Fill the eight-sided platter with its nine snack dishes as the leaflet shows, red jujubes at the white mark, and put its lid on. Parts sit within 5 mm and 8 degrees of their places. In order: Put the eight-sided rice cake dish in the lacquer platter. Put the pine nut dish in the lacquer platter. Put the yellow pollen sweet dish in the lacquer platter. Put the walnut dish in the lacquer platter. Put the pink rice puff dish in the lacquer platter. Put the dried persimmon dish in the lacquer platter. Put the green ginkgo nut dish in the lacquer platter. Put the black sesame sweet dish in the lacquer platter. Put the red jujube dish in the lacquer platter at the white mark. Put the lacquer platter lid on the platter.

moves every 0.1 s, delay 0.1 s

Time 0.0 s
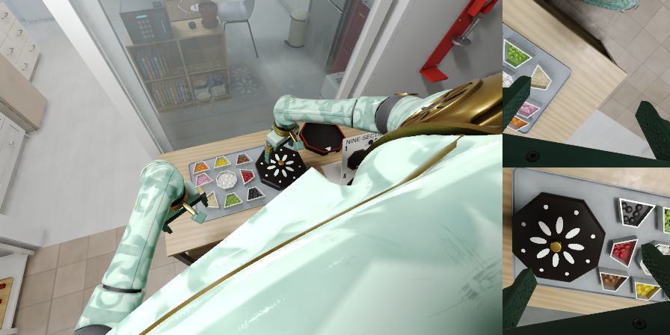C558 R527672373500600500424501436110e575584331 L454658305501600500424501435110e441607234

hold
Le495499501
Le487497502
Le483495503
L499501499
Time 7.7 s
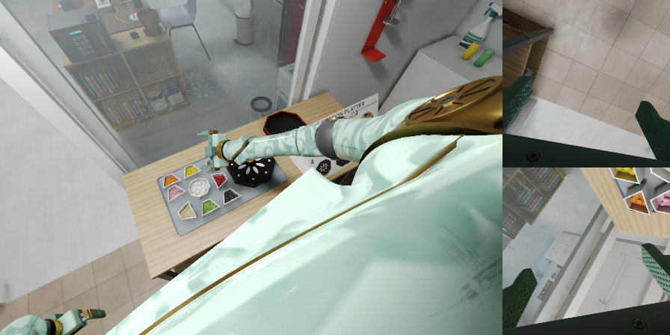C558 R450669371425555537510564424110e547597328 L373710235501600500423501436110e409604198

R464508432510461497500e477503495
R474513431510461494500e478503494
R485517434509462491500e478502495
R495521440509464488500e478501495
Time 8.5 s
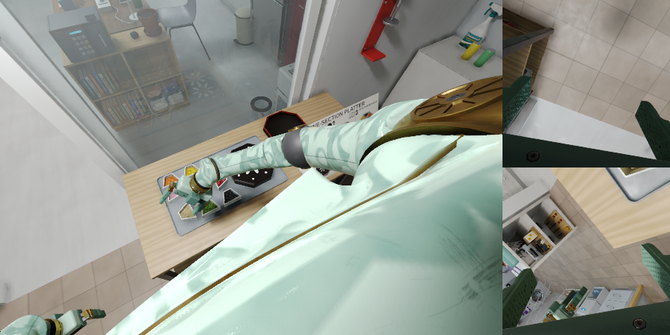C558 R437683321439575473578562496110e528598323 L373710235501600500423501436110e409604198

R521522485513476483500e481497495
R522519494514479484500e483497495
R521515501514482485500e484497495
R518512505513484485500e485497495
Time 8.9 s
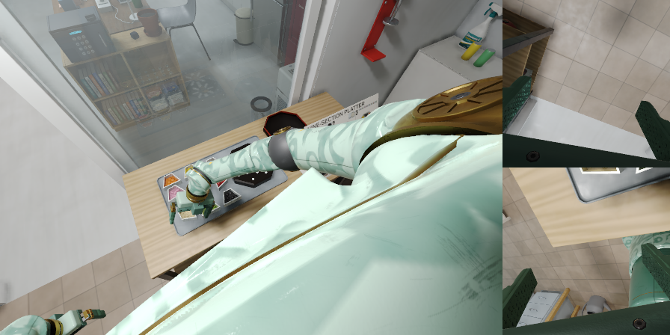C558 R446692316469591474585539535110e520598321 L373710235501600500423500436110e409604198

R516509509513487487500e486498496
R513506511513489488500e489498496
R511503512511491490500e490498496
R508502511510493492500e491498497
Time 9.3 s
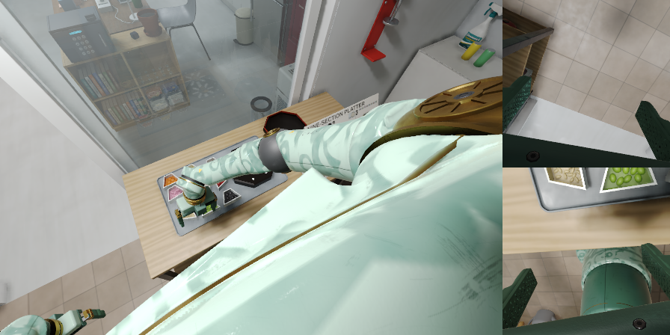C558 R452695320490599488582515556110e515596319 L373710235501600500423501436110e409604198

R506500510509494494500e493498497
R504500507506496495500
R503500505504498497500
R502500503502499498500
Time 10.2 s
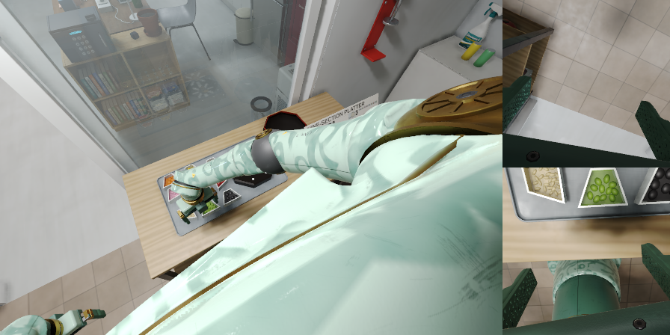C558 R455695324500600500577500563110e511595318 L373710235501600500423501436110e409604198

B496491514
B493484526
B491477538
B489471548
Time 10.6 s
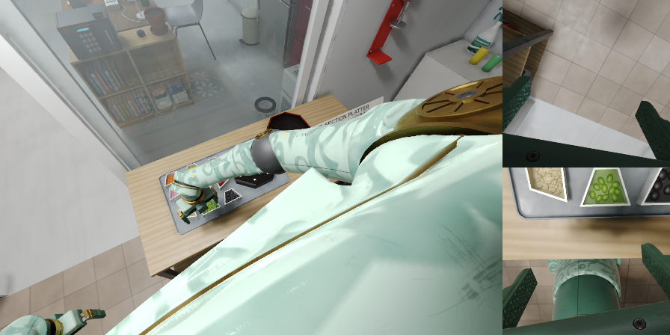C558 R455695324501600500577500563110e512595318 L374710235501600500423501436110e410604198

B487465557
B486461564
B485458569
B484456571
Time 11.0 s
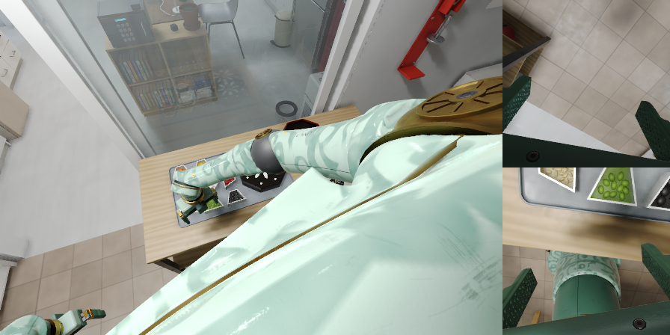C558 R455695324500600500577500563110e512595318 L373710235501600500423501436110e409604199

B484456571
B485457569
B486459565
B487463560
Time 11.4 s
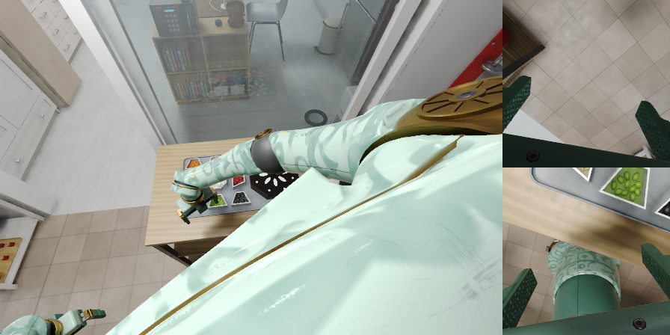C558 R454695324500600500577500563110e511595318 L373710235500600500423501436110e409604199

B488469551
B490475541
B493482530
B495489519
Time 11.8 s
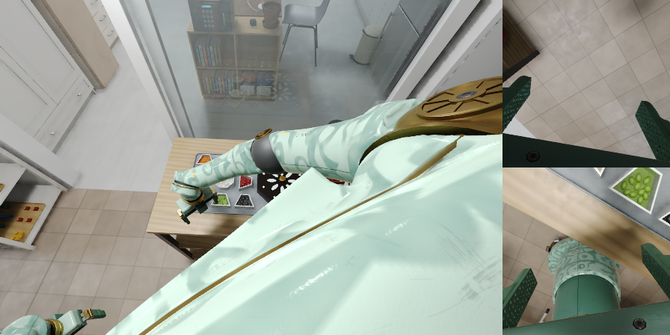C558 R454695324500600500577500563110e511595318 L373710235500600500423500436110e408604198

hold
hold
hold
hold
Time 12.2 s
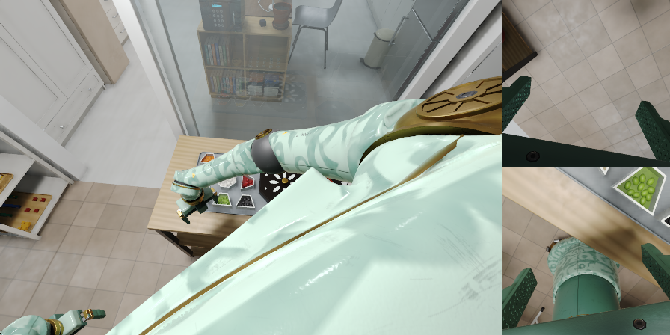C558 R454695324500600500577500563110e511595318 L373710235500600500423500436110e409604198

hold
hold
hold
hold
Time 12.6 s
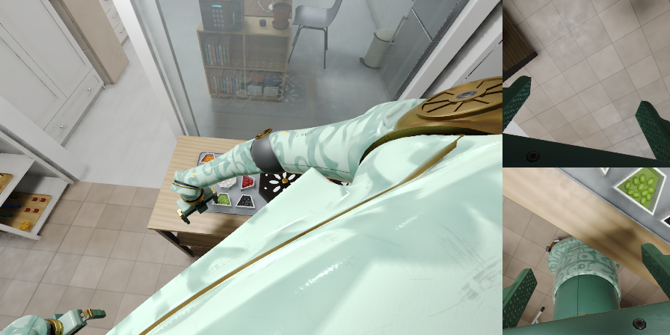C558 R455695324500600500577500563110e511595318 L373710235500600500423500436110e409604198

R500500500 Le499502495
hold
Re503503506 Le499505491
Re504504507 Le498506490
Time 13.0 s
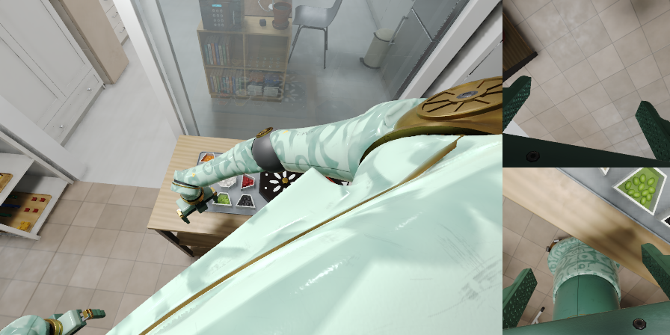C558 R455694324500600500577500563110e512595319 L373709235500600500423501436110e409604197

Re505505508 Le498507489
Re504505508 Le498507489
Re505506508 L500500500e497507489
Re505506508 Le497508489
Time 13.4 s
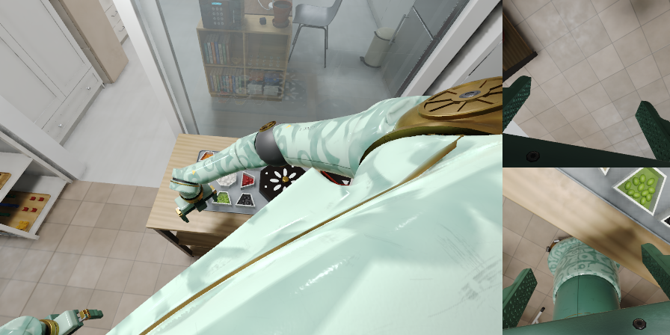C558 R455690324500600500577500563110e514593322 L373706235500600500423500436110e408603193

Re504506509 Le497509488
R500500500e505507510 Le497510488
Re505508510 Le496510488
Re505508510 L501500500e496511488
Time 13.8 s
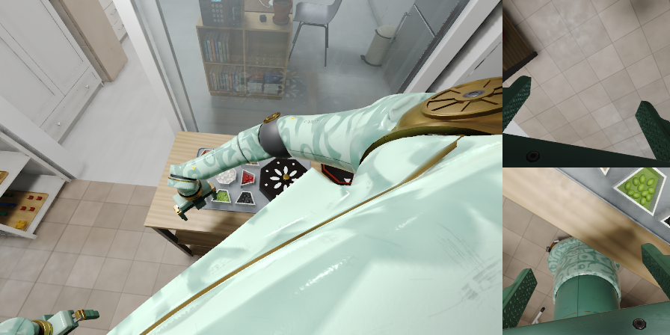C558 R455686324500600500577500563110e516592326 L373701235500600500423500436110e407603187

Re504509510 Le496511488
R501500500e504509511 Le495511488
Re504509511 Le495512488
Re504510511 Le495512489
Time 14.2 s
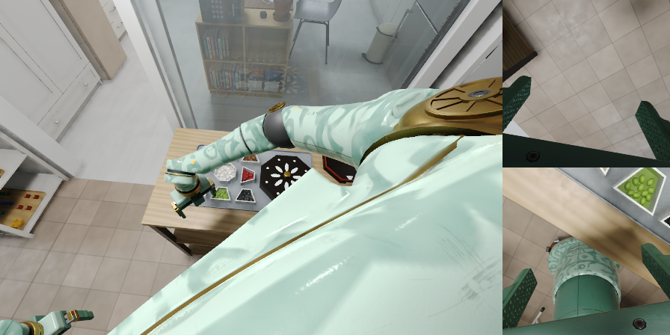C558 R455678324500600500577500563110e518588330 L374693235500600500423500436110e405599182

Re503511510 Le494512489
Re503511510 Le494512490
Re503510510 Le494512490
Re502510510 Le494512491
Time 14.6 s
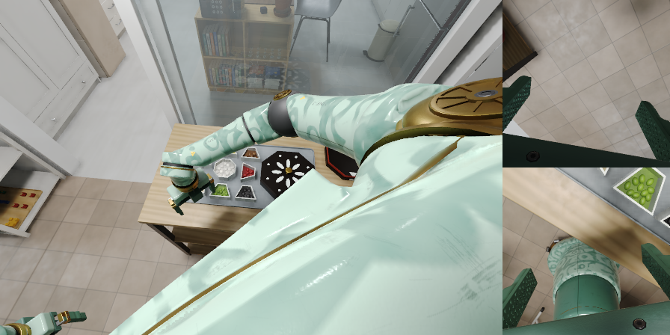C558 R455669323500600500577500563110e520584334 L374684234500600500424500436110e403596177

Re502510510 Le494512491
Re502511509 Le493512492
Re502511509 Le493511492
Re501510509 Le493511493
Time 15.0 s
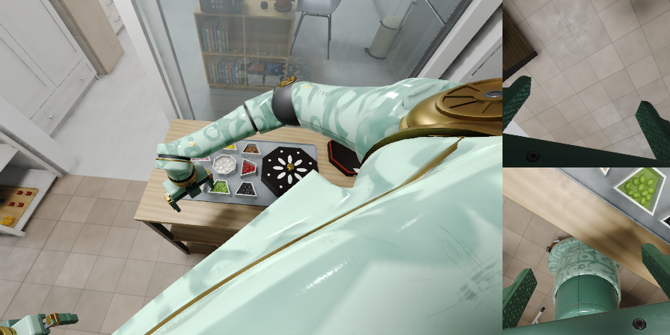C558 R456660323500600500577500563110e522579338 L374675233500600500423500436110e401592172

Re501510509 Le493511493
Re501511509 Le493511494
Re501511508 Le493511494
Re500510508 Le493510495
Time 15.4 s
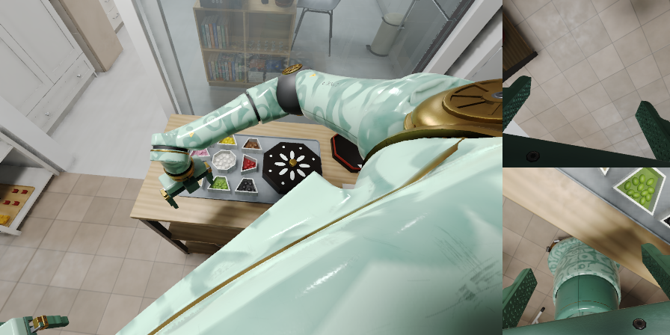C558 R457651322500600500577500563110e523575341 L375666233500600500423500436110e399588168

Re500510508 Le493509495
Re500510508 L501501500e493509495
Re499510508 Le492509496
Re499511508 Le492509496
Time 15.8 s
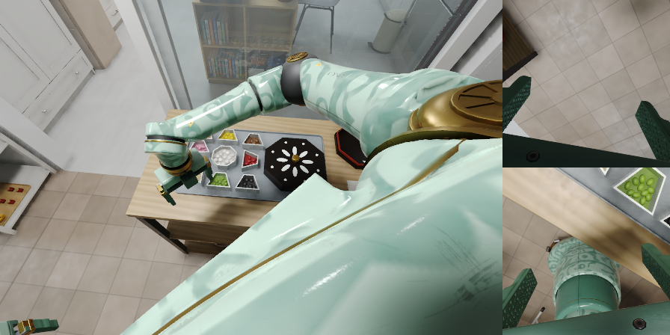C558 R458643321500600500577500563110e524571343 L376658232500600500423500436110e396584164

Re499511508 Le492509496
Re499511508 Le492508496
R501501500e499511507 Le492508497
Re498510507 Le493507497
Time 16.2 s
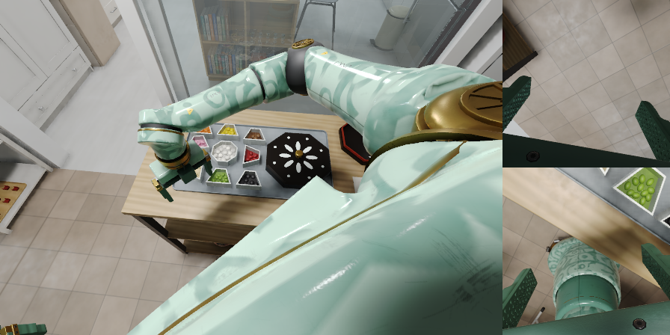C558 R459632319500600500577500563110e526565345 L378648230500600500423500436110e394577161

Re498510507 Le493506497
Re498510507 Le493506498
Re497510507 Le493506498
Re497510507 Le493505498
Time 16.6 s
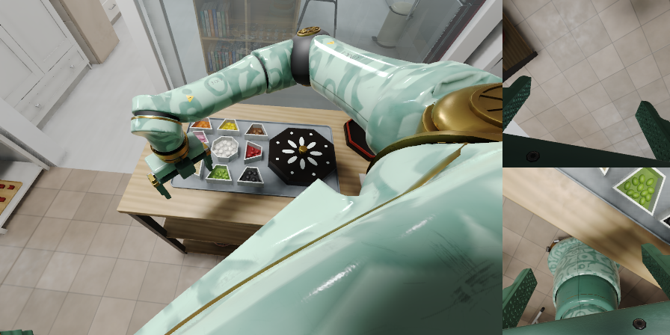C558 R461624317500600500577500563110e527561346 L379639228500600500423500436110e393571158

Re497511507 Le493504498
R500501501e496511507 Le493504498
Re496511507 Le493504499
Re496510506 L500501500e493503499
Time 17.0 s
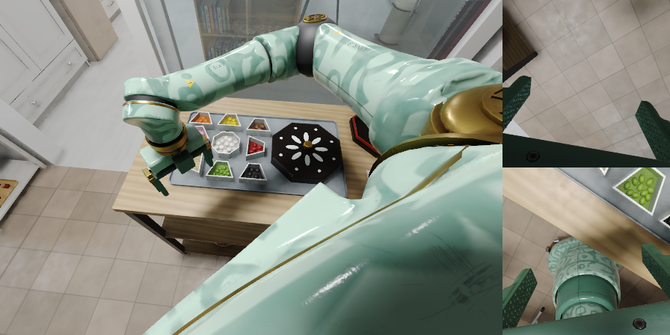C558 R462616315500600500577500563110e527558347 L381631226500600500423500436110e391565155

Re496509505 Le494502499
Re496508505 Le495502499
Re497507504 Le496501500
Re497506503 Le497500500
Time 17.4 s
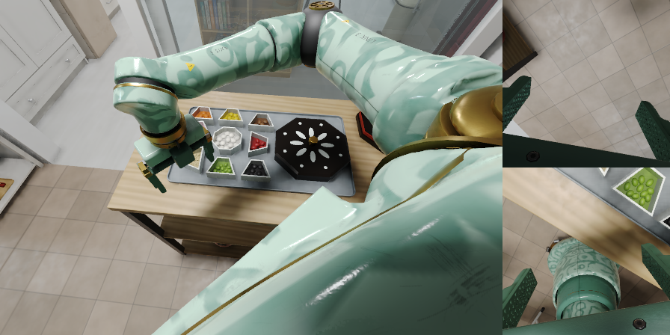C558 R464606313500600500577500563110e528552347 L383621224500600500423500436110e391557152

Re497505503 Le497500500
Re497505503 L501502500e497500500
Re497505503 Le498499500
R500502500
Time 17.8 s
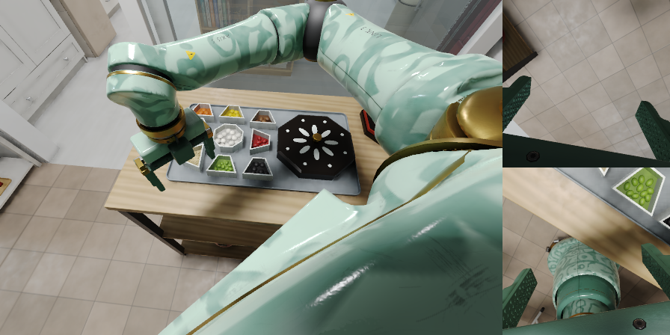C558 R466602311500600500577500563110e528550348 L384617222500600500423500436110e390552151

Re498504502 Le499500500
hold
hold
Re499502501 Le499499500
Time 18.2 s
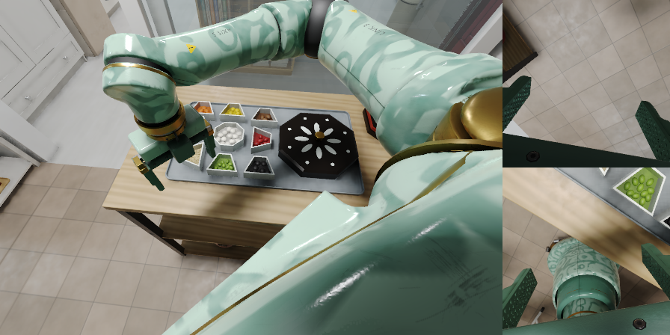C558 R466599310500600500577500563110e528549348 L385615221500600500423500436110e391549150

hold
hold
R500500500
hold
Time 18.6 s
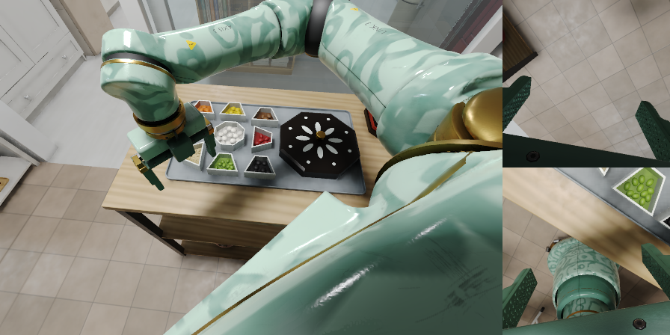C558 R467598310500600500577500563110e529548347 L385613221500600500423500436110e391547149

hold
R501501504
R503501509
R506501517
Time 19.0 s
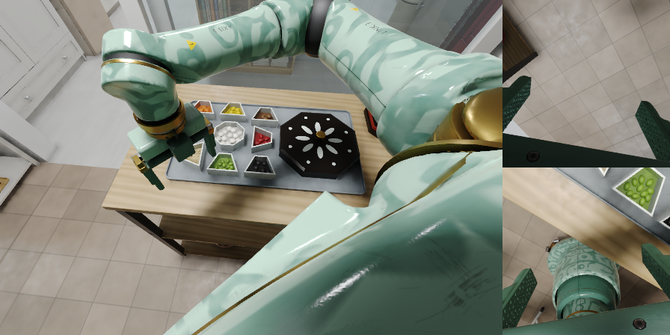C558 R467598310500600500577500563110e529548348 L385613221500600500423500436110e391547149

R509502526
R512507536
R515513544
R517518551501499500500
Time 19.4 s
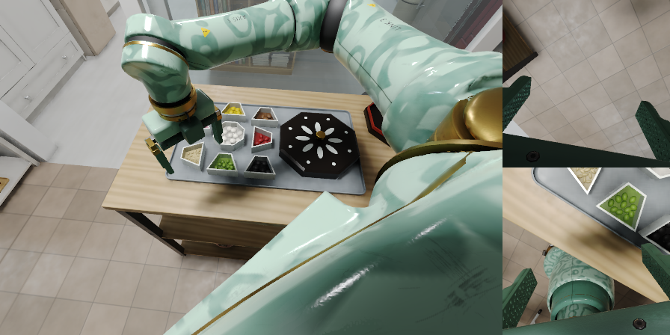C558 R470599322500600500577500563110e537547349 L385613221500600500423500436110e391547149

R518522556501499500496
R518526555
R517529551
R514529543
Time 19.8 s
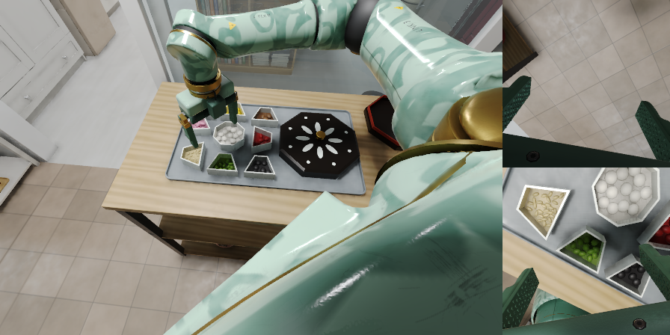C558 R477607342500600500577500564106e550549350 L385613221500600500423500436110e391547149

R511529534
R508526524
R505522516
R503516507
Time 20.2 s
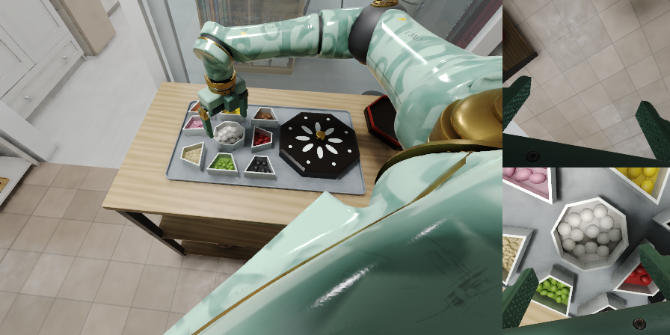C558 R483620360500600500577500564106e553553349 L385613221500600500423500436110e391547149

R501510502
R500505500
hold
hold
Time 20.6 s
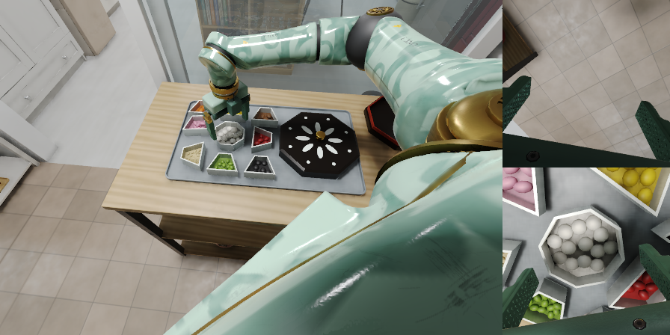C558 R484625362500600500577500564106e553555348 L385613221500600500423500436110e391547149

hold
hold
hold
R499501500
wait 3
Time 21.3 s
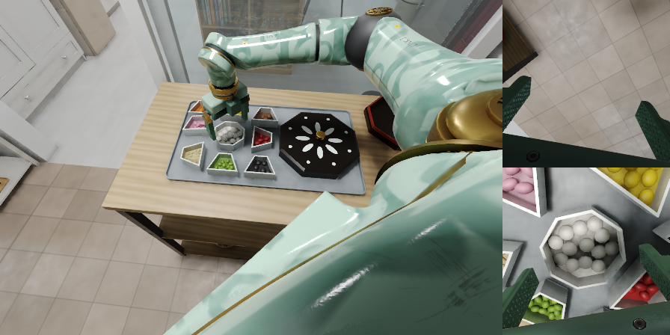C558 R483625362500600500577499564106e553555348 L385613221500600500423500436110e391547149

R500503499
R499507500
R498511500
R498514500
R500515500
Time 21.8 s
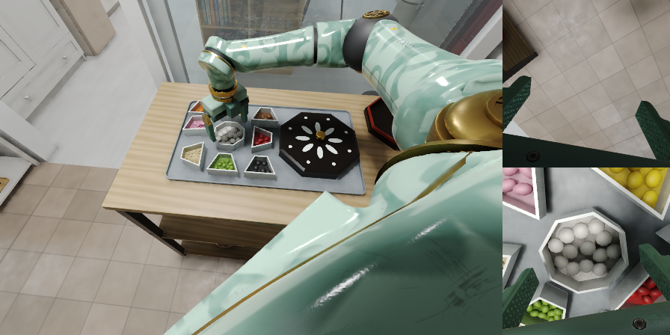C558 R483628362500600500577499564106e552557348 L385613221500600500423500436110e391547149

R501514500
R500511500
R500506499
R500502499
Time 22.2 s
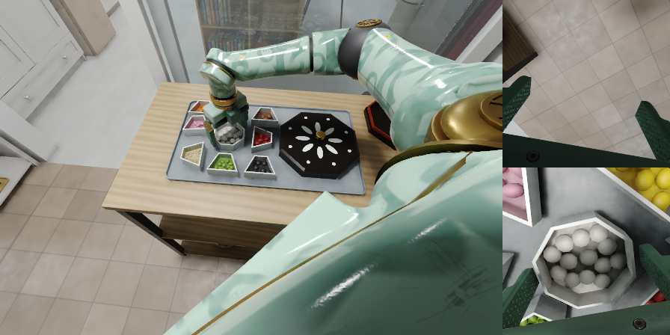C558 R483634363500600500577499564106e551559347 L385613221500600500423500436110e391547149

hold
hold
R500501500499501500475
hold
R500500500500500500500
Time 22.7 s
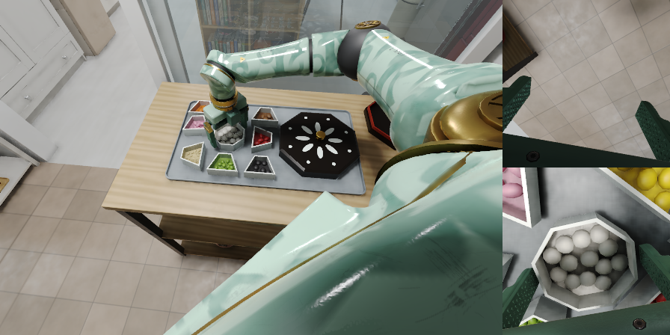C558 R483634362500600500577500564106e551560347 L385613221500600500423500436110e391547149

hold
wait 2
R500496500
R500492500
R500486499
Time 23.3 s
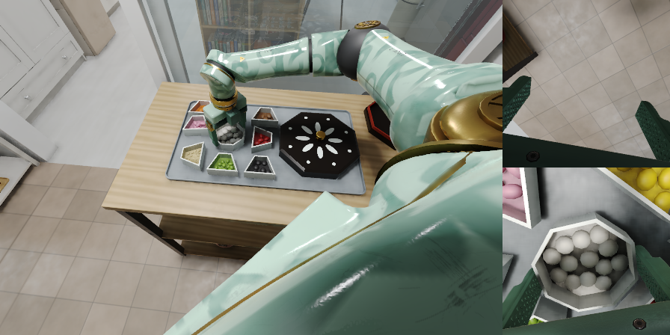C558 R483634362500600500577500564092e551560347 L385613221500600500423500436110e391547149

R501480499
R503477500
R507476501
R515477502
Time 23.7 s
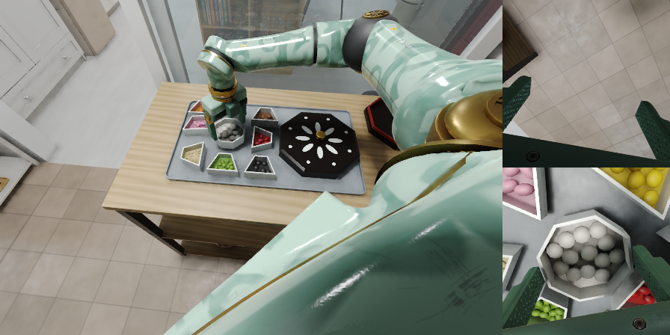C558 R483626362500600500577500564093e552556348 L385613221500600500423500436110e391547149

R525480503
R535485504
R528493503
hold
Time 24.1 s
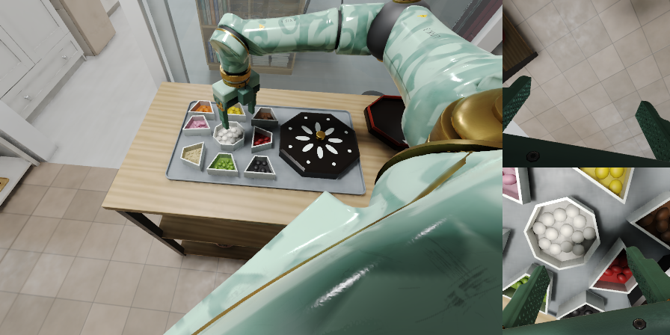C558 R493617364500600500577500564081e563550348 L385613221500600500423500436110e391547149

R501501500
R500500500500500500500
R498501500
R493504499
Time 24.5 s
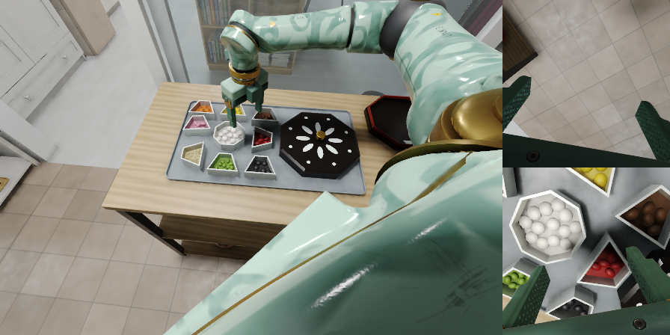C558 R496616364500600500577500564081e566550347 L385613221500600500423500436110e391547149

R483509498500499500500
R474514498500499500525
R473518498500499500500
R478519498
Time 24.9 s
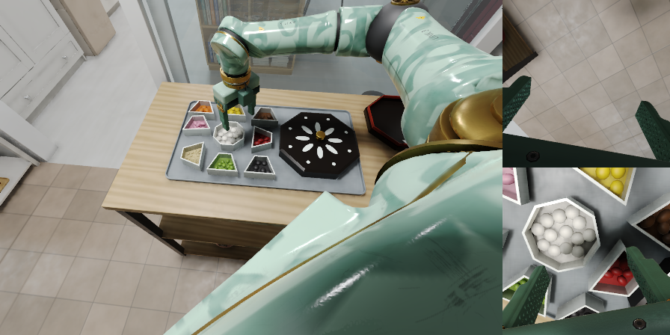C558 R489620364500600500577500564090e559552348 L385613221500600500423500436110e391547149

R487516498
R495512499
R499507500
hold
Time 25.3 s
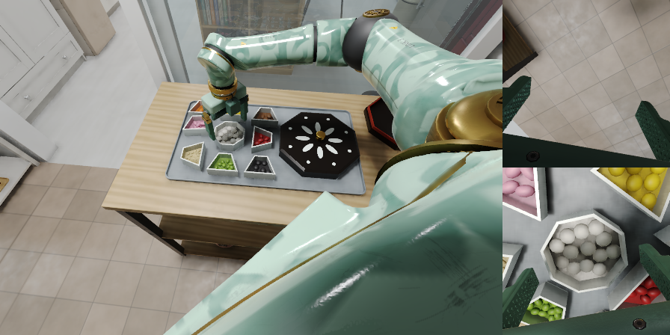C558 R483626363500600500576500565106e552556348 L385613221500600500423500436110e391547149

R500501500
hold
hold
R500503499
R501508498
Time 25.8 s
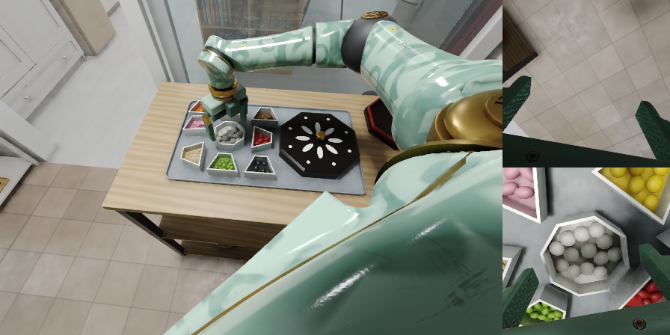C558 R483627363500600500576500565106e552557348 L385613221500600500423500436110e391547149

R501512498500501500500
R501514499
R500513499
R500509499
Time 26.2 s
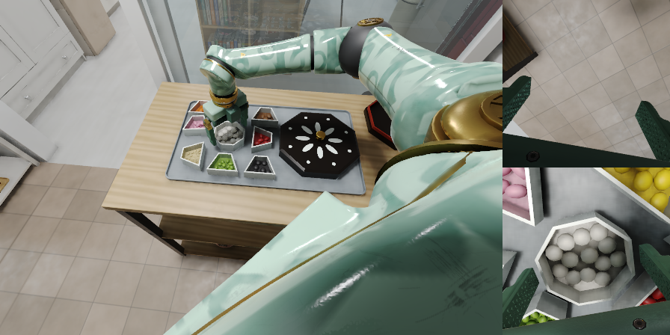C558 R483633363500600500577500564106e551559347 L385613221500600500423500436110e391547149

R500504500
R500502500
hold
R500500500500500500475
